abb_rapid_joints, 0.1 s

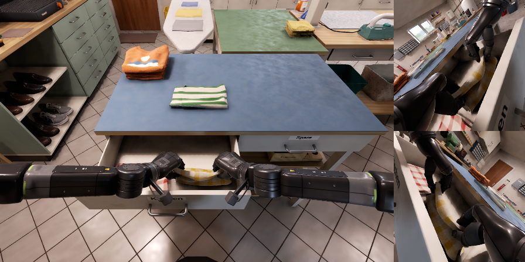R joints 61 47 -98 114 6 -38 69, 431 -81 784, 20 15 -97, 78 57 26, 1, tips 20 39 125, 21 57 127, 4 53 126, -13 48 122, -27 49 109. L joints 67 45 -105 113 3 -39 76, 430 70 783, 20 -15 -97, -78 57 -25, 0, tips 20 -44 123, 20 -61 126, 4 -57 125, -13 -52 122, -28 -53 109. Torso joints 298. Base. Head 0 46. Camera 90 0 1387, 67 0 -74, 0 -100 0
T_ROB_R: MoveAbsJ [60.9,47.2,-98.2,113.8,5.8,-38.0,69.2], vmax, fine, tool0;
T_ROB_R: g_MoveTo 1.1;
T_ROB_R: Set_thumb [19.7,39.1,124.6];
T_ROB_R: Set_index [21.2,57.4,126.8];
T_ROB_R: Set_middle [3.9,52.9,125.7];
T_ROB_R: Set_ring [-12.9,48.0,122.1];
T_ROB_R: Set_little [-27.0,48.9,109.4];
T_ROB_L: MoveAbsJ [66.6,44.5,-105.3,113.4,3.4,-39.2,76.4], vmax, fine, tool0;
T_ROB_L: g_MoveTo 0.4;
T_ROB_L: Set_thumb [19.7,-43.6,122.5];
T_ROB_L: Set_index [20.5,-61.4,126.3];
T_ROB_L: Set_middle [3.7,-56.6,125.2];
T_ROB_L: Set_ring [-12.6,-51.6,121.7];
T_ROB_L: Set_little [-27.8,-53.3,109.2];
Set_torso [297.8];
Set_base [0.0,0.0,0.0];
Set_head [-0.1,45.8];

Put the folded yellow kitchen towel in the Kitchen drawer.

T_ROB_R: MoveAbsJ [63.2,46.7,-100.4,113.8,10.0,-39.1,67.0], vmax, fine, tool0;
T_ROB_R: g_MoveTo 0.0;
T_ROB_R: Set_thumb [16.8,57.5,117.3];
T_ROB_R: Set_index [20.1,42.3,121.2];
T_ROB_R: Set_middle [4.4,47.8,123.3];
T_ROB_R: Set_ring [-12.3,46.8,121.7];
T_ROB_R: Set_little [-27.5,49.4,109.4];
T_ROB_L: MoveAbsJ [69.1,43.7,-107.7,113.2,7.2,-39.3,75.3], vmax, fine, tool0;
T_ROB_L: g_MoveTo 0.0;
T_ROB_L: Set_thumb [16.6,-54.5,117.6];
T_ROB_L: Set_index [20.1,-49.4,122.3];
T_ROB_L: Set_middle [4.0,-52.3,123.1];
T_ROB_L: Set_ring [-12.6,-52.0,121.7];
Set_base [0.0,-0.2,0.0];
